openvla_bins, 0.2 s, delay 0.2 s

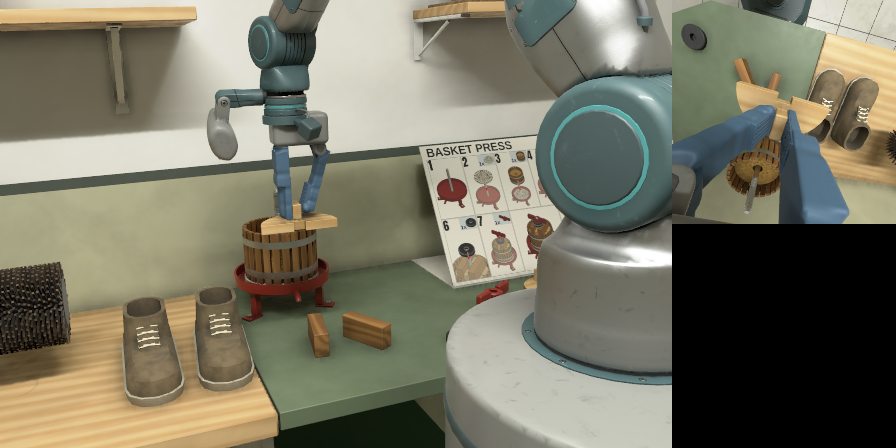R -69 -21 980, 3 97 26, -96 10 -25, 13. Base. Camera 470, -4 -96 -26

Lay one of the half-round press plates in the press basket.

122 109 162 129 129 128 1 128 128 128
